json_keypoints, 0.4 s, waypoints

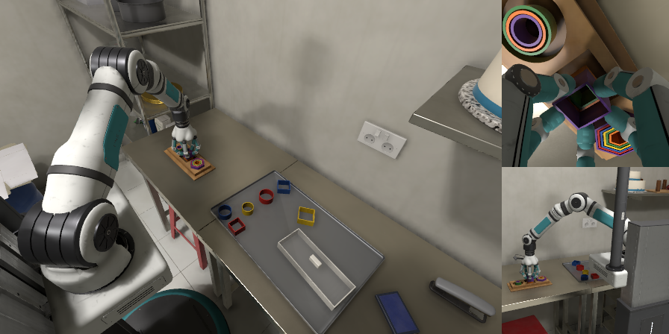R 501 461 858, 0 0 -100, 4 -100 0, 39, tips 0 -28 147, 25 -8 146, 16 22 146, -16 22 146, -26 -9 146. Base. Camera 140 -377 1595, 49 54 -69, 76 -65 3
{"arm": {"points": [501.3, 461.0, 977.6, 499.6, 490.8, 857.6, 502.2, 431.5, 857.5], "thumb": [0.0, -28.4, 146.6], "index": [24.5, -8.3, 145.8], "middle": [15.6, 22.3, 146.2], "ring": [-15.7, 22.5, 145.8], "little": [-26.4, -8.8, 145.7]}, "base": [0.0, 0.0, 0.000]}

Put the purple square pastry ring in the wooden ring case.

{"arm": {"points": [501.0, 461.4, 967.4, 499.7, 483.7, 847.5, 501.7, 439.5, 847.4], "thumb": [0.0, -23.1, 144.7], "index": [17.6, -8.0, 142.8], "middle": [16.4, 16.4, 144.3], "ring": [-16.9, 18.3, 144.8], "little": [-19.3, -7.0, 142.7]}}
